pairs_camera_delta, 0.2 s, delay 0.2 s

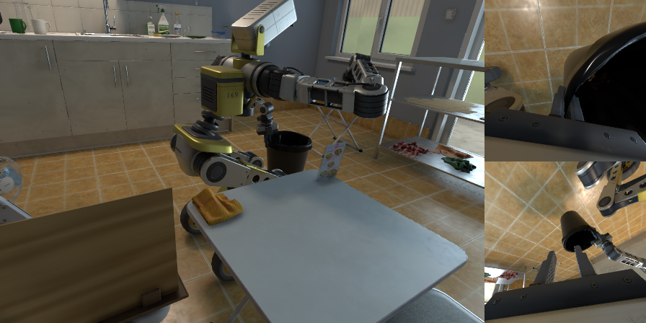R 386 -228 1202, -15 57 81, -99 -14 -8, 36. L 142 -91 1625, 8 90 43, 98 -15 14, 6. Base. Camera 1012, 4 -91 -41

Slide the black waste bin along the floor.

R: position x=+0 y=+0 z=+0 | L: position x=+1 y=-1 z=+0 rotation rx=+0.2 ry=+0.3 rz=-0.6 grip=-5 | base forward=-6 left=+0 turn_left=-1.5
